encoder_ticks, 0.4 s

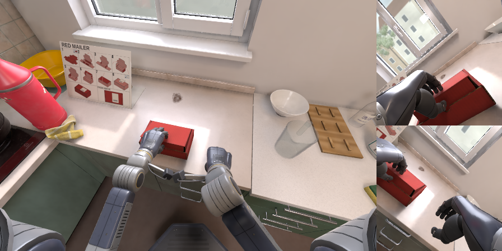R joints -20 -10 -27 130 -41 -89 44, 348 -80 928, 17 -3 -98, 97 -16 18, 29, tips 15 25 125, 21 69 125, 4 69 125, -12 69 121, -28 72 109. L joints -11 -16 -1 114 4 -30 -4, 464 102 896, 51 -13 -85, -83 21 -52, 25, tips 15 -28 124, 21 -68 125, 4 -69 125, -13 -69 121, -27 -67 109. Torso joints 613. Base. Head 0 52. Camera 106 0 1467, 61 0 -79, 0 -100 0
1826,1940,1736,3522,1579,1040,2543,29,15,25,125,21,69,125,4,69,125,-12,69,121,-28,72,109,1918,1871,2038,3346,2094,1706,1999,25,15,-28,124,21,-68,125,4,-69,125,-13,-69,121,-27,-67,109,613,0,0,2048,2047,2641

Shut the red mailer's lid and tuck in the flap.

1826,1940,1736,3522,1579,1040,2543,29,15,25,124,21,69,125,4,69,125,-12,69,121,-28,71,109,1923,1974,2032,3358,2072,1414,2020,31,15,-24,124,21,-69,125,4,-71,125,-13,-69,121,-27,-68,109,612,0,0,2048,2047,2641
